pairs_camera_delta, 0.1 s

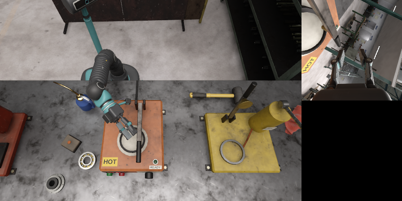R -84 138 738, 64 77 -6, 49 -47 -74, 43. Camera 994, 0 -42 -91

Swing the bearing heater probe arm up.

position x=-16 y=+24 z=+16 rotation rx=+4.1 ry=-4.7 rz=+4.7
